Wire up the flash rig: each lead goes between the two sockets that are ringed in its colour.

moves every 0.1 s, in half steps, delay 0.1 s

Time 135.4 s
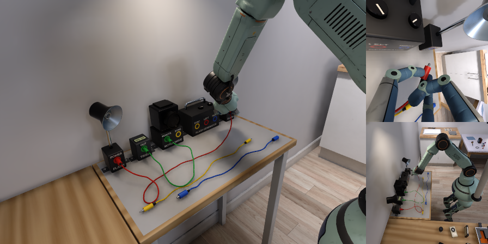C527 R540598458522567571592462508015t500486639i482489596m492509647e556482376

R454532475486446501500
R458546484484450499500
R471554498485460499500
R483550508490472500500
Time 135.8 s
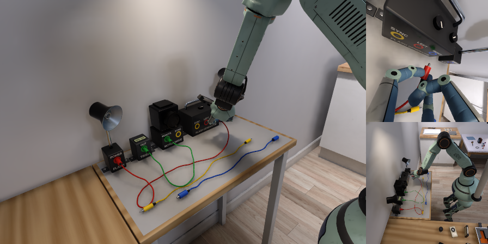C527 R531604453497572569584464541015t500486639i482489596m492509647e557482377

R494530509494486499500
hold
hold
hold
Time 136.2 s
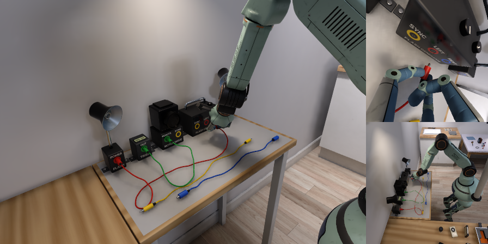C527 R528611454489576564577466554015t500486639i482489596m492509647e557486381

hold
R491500508500498502500
R481500516500494502500
R479500519500494500500
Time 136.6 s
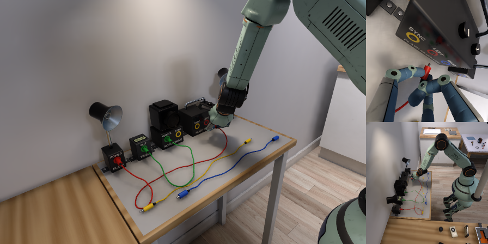C527 R527611456488576564577466554015t500486639i482489596m492509647e557486381

R483498518500494500500
R488498513
R491500508
R493500506
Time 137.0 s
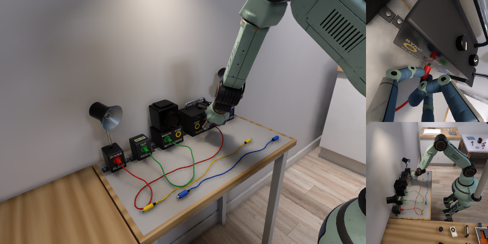C527 R524611459485576564575466557015t500486639i482489596m492509647e557488382

R495500507502500502500
R496500509
R494500509505500503500
hold
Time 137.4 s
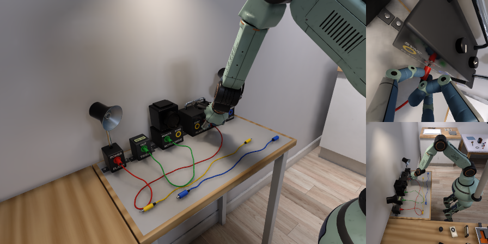C527 R523611460485575565575466557015t500486639i482489596m491509647e556489383

R495498507
hold
hold
hold
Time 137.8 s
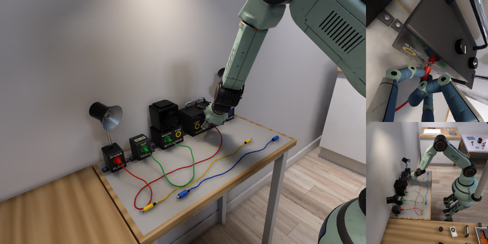C527 R522611460484574565575466556015t500487639i482489596m491509647e556489383

hold
hold
R496498511
R495498513502500502500
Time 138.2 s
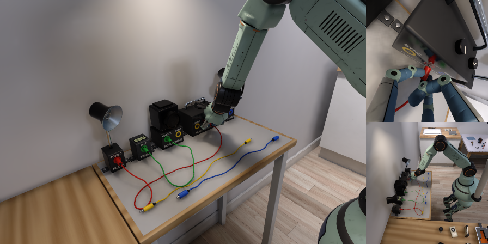C527 R522611460484574565575466557015t500486639i482489596m491509647e556489383

R495498515505500503500
R495498513
hold
hold
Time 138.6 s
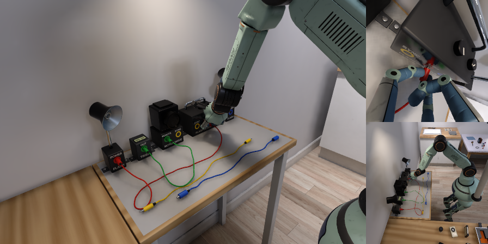C527 R522611461483573566575466556016t500486639i482489596m490509647e556490384

hold
hold
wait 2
Rt500492501m496501500
Rt500484503m490503499
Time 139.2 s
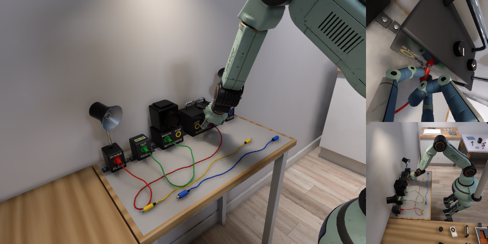C527 R522611461483573566575466556016t500486638i482489596m490509648e556490384

Rt500486500m490502499
Rt500492500m490503499
Rt500503500m493504500
Rt500507501m496503500
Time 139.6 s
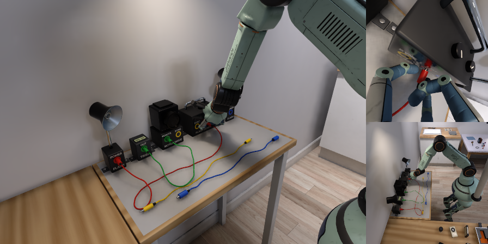C527 R521611462483573567576466556032t500472639i482489596m479511646e556490384

Rm499501500
hold
hold
R508496490517490504500
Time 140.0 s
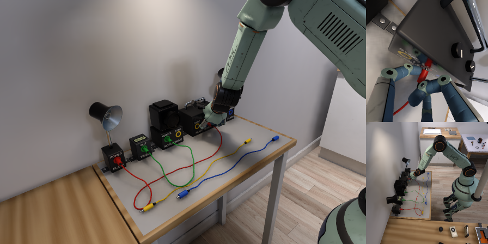C527 R521611462483573567576466556029t500479640i482489596m477513647e556490384

R514492479535480509500
R514492468542472516500
R512492469543470517500
R512492469543468521500
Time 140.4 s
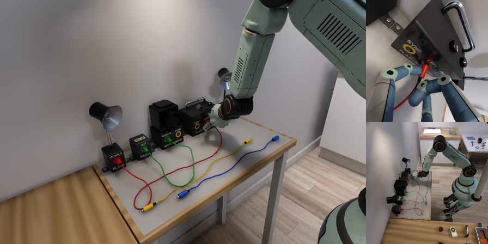C527 R524609458467553578570458558029t500479640i482489596m477513646e557493387

R514492470542470524500
R515494472538474523500
R514494479531478520500
R508496488519486512500
